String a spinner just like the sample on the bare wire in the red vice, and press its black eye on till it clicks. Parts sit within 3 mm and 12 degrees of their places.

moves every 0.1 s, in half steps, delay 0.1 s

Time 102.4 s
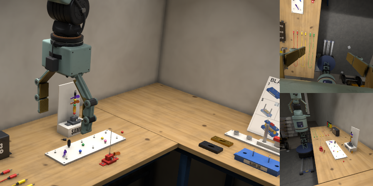C520 R456640564500600500576500435176e411473493

hold
B503500500
B509500500
B519500500
B529500500
B538500500
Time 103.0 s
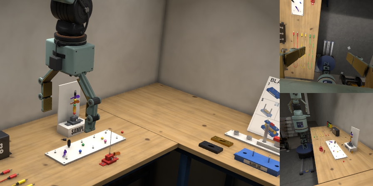C520 R459640567500600500576500435176e413473495

B546500500
B553500500
B558500500
B562500500
B565500500
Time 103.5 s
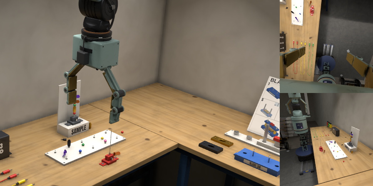C520 R477640588500600500576500435176e429473514

B566500500
B566500500
B564500500
B561500500
B556500500
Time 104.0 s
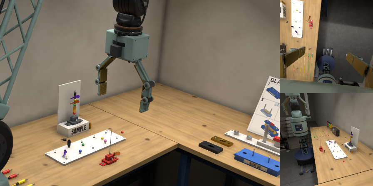C520 R499640614500600500576500435176e452473541

B551500500
B543500500
B535500500
B526500500
B517500500
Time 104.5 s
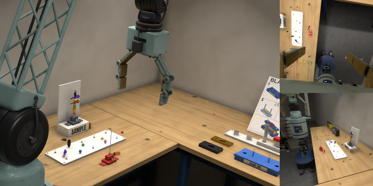C520 R515641632500600500576500435176e469473560

B508500500
hold
hold
hold
hold
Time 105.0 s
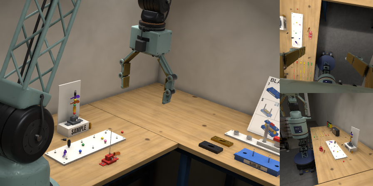C520 R517640634500600500576500435176e471473564

R479512532502482499500
R457526565503462498500
R438540592505448496500
R430544601509440495500
R426546607512436499500
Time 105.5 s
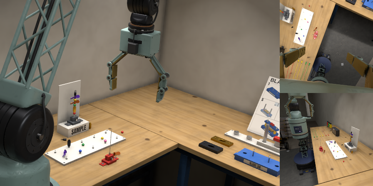C520 R509645646501600501589499454176e470476572

R424548611513436500500
R427548611513436500500
R426550609514436502500
R426552609514436504500
R428554605513438507500
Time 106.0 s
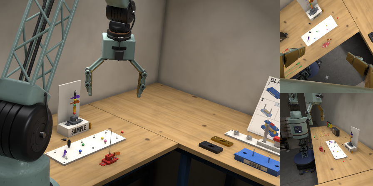C520 R487660677499600509598499518176e464486592

R426556607513438507500
R428560605513440507500
R434564598513444507500
R443564586512450509500
R459556561511466507500
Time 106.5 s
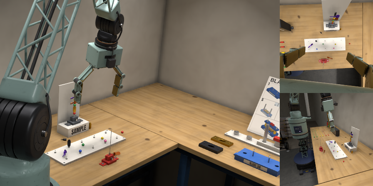C520 R469675703489599511575501566176e461502615

R476546537509480505500
R490524513
hold
R500498500
hold
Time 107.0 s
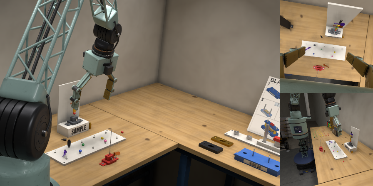C520 R465683710485598513565500576176e461511624

R504504505501500502460
R519516521499500498460
R541532542496500495460
R557550562492500493460
R567556572494500492460
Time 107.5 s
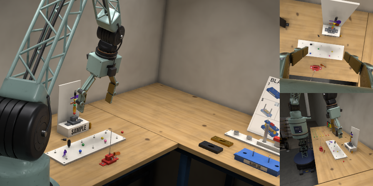C520 R470688716486598511565500576150e463516627

R571560577495500491460
R571560577494500489460
R569560575496502488460
R568562576497502487460
R564562572499500488460
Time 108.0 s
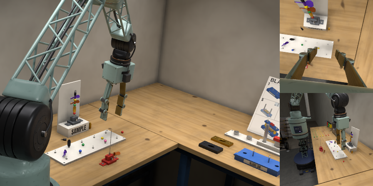C520 R489703736493600502565503576078e471541643

R558558564500500490460
R544550547501502492467
R528534532504502492500
R512518516505500493500
hold
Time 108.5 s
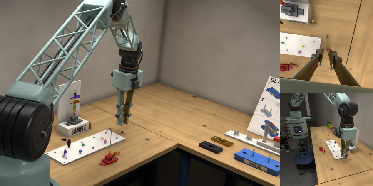C520 R500716748498600499565502576024e476566654

hold
hold
hold
hold
R500522500
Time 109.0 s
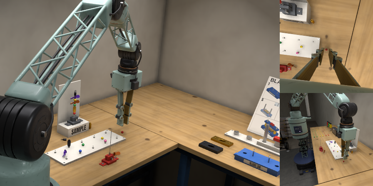C520 R500716749499600501565500576024e475565653

R502544499
R503552500
R503540500
R502526499
R500516500
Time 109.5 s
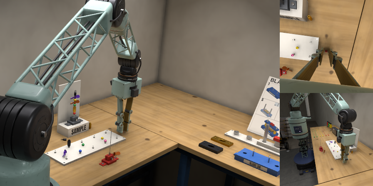C520 R501725748499600500565500576024e476571655

R500506500
R500504500
hold
hold
R500500500500500500476
hold
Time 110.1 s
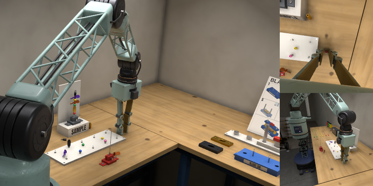C520 R501727748499600501565500576024e476573656

hold
hold
hold
hold
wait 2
R495470474
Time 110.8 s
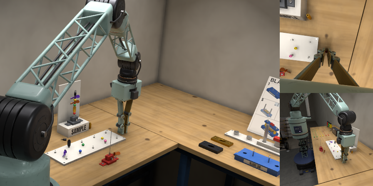C520 R501727748499600501565500576010e476573656

R489440445
R487414419
R486418404
R483420394
R482420390
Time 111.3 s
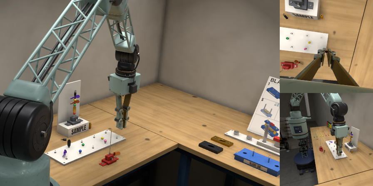C520 R498713733500600504565497576010e474548646

R482424387
R484428386
R481430382
R482436380
R480452378
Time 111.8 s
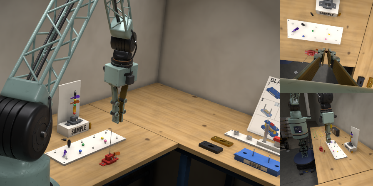C520 R494693703500600504565497576010e471518627

R481470382
R486500411
R492524448
R497528480
hold
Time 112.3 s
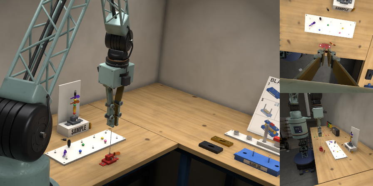C520 R490688678500600503565498576010e470504614

hold
hold
hold
R500504500
R499508498
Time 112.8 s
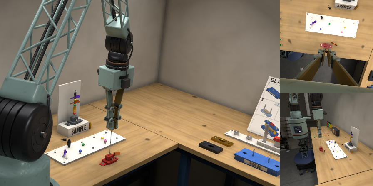C520 R489689677499600501565500576010e470506616

R499512498
R500510500
R500510500
R500510500
R500508500
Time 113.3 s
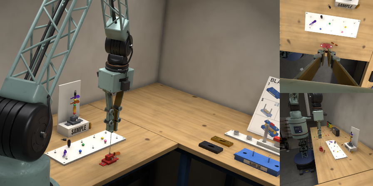C520 R489692677499600501565500576010e471507617

hold
hold
hold
R500526500
R500552500
R501568502
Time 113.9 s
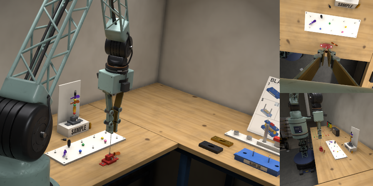C520 R489694677499600501565500576010e471509619

R500564500
R500564500
R500562500
R500548500
R500532500
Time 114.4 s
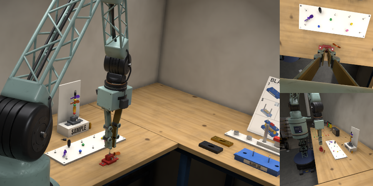C520 R489712677499600500565501576010e474521628

R500516500
R500508500500500500513
R500502500500500500500
R500502500
hold
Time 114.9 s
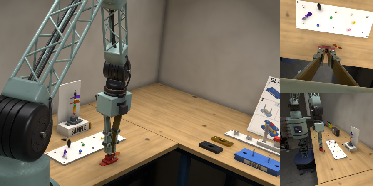C520 R489717677499600500565500576018e475524631

hold
hold
R500466500
R498428501
R498400507500496500500
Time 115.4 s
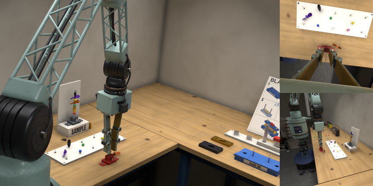C520 R489712678499600501565500576024e475523630

R493404521501490502500
R481440560500474503500
R469482596499456506500
R462512627502448506500
R463520621502448506500
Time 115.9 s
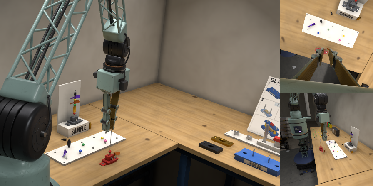C520 R485697692497600501546501589024e469514624

R462518617505448506500
R462526619506448508500
R463526618506448508500
R463526618506448508500
R463530618503448508500
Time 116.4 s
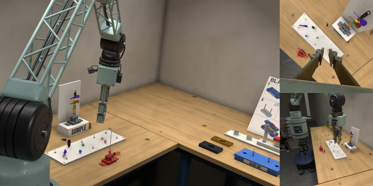C520 R475701723492600498500502600024e464533640

R462530617503450508500
R463534611506452508500
R467534600506456508500
R475532578505466506500
R484528554505478503500
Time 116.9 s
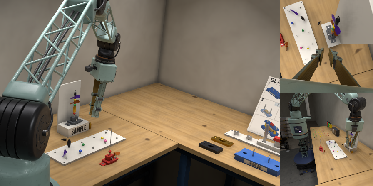C520 R466708750488599491458502591024e460563656

R493518526
R497506510506498501500
hold
hold
R500528500
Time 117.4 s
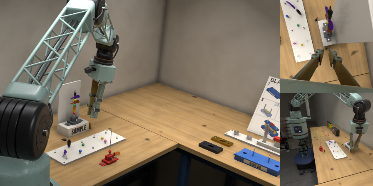C520 R464712755487599492451501587024e459572659

R503554500
R503566500
R503552500
R501532502
R500520500
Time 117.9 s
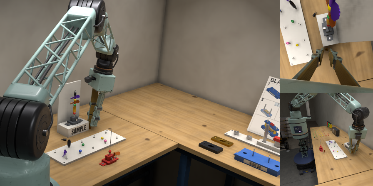C520 R465723755487599492452501587024e460580661

R500508500
R500502500
hold
hold
R500500500500498500476
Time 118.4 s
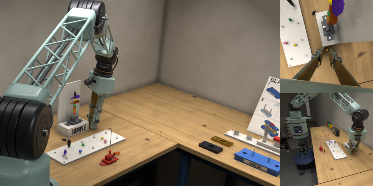C520 R465726756487599493452500587024e460581662

R500500500
R500500500500500500500
hold
hold
hold
R500462500
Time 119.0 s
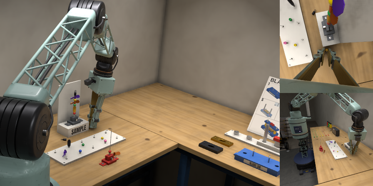C520 R465726756487599493451500587013e460581662

R500422497
R504388486500506500500
R511388471498512501500
R519402444497524502500
R528420419496534501500
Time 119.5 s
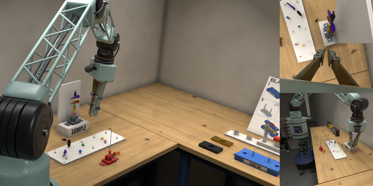C520 R466706753487599495455499589013e460563656

R533440400496540501500
R535450389496546501500
R538458383494548502500
R540464382494550502500
R541472381493550501500
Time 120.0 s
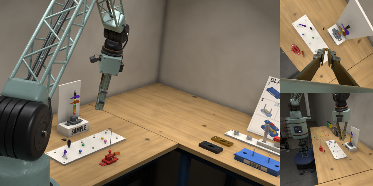C520 R474690727485599502492497600013e466530638

R542478378493550501500
R540484377494550502500
R540488377494552502500
R538496381493550501500
R539504388494546499500
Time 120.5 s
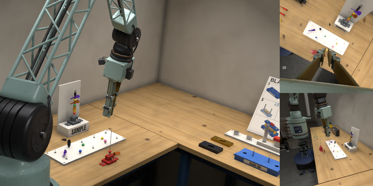C520 R485684695486599508538498592013e473509618

R530516412494536499500
R518524442494524499500
R509522473494512499500
hold
hold
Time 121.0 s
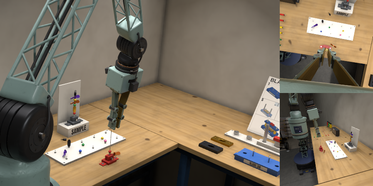C520 R492688675488599510563499578013e478503610

hold
hold
hold
R500502500
R500506500
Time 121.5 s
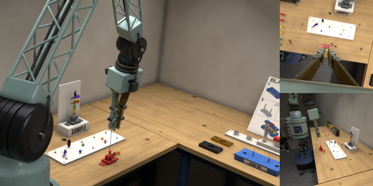C520 R492688675489599509563500578013e478503610

R498508501
R498510501
R499510498
R502512499
R500510500
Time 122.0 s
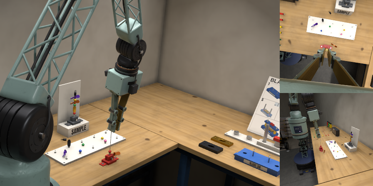C520 R492690675489599509563500578013e478505612

hold
R500500500
hold
hold
R500522500
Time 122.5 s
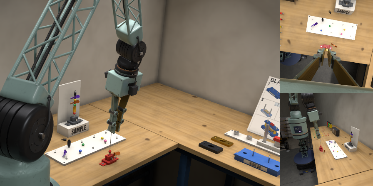C520 R492691675489599510563500578013e479506612

R500546500
R501562502
R500560500
R500556500
R500552500
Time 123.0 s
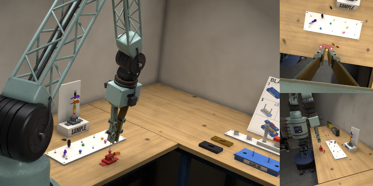C520 R492704675488599509563501578013e482513619

R499540498
R500526500
R500514500
R500508500500500500511
hold
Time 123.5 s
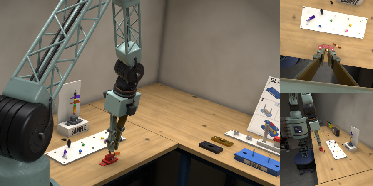C520 R492712675488599509563500578013e484520624

hold
hold
hold
hold
R500466500
R497434502
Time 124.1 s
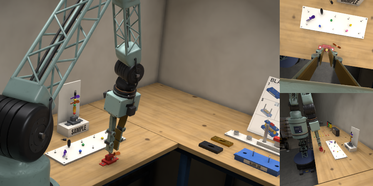C520 R492712675488599509563500578024e484520624

R484418512499506498500
R465436530498512497500
R441476551493518495500
R424516568491524495500
R415542577489528493500
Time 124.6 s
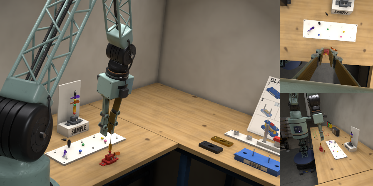C520 R483698683492599508571500571024e474510619

R416548574491528492500
R421544567495526494500
R429546561496524495500
R449542545498518497500
R467532529500510497500
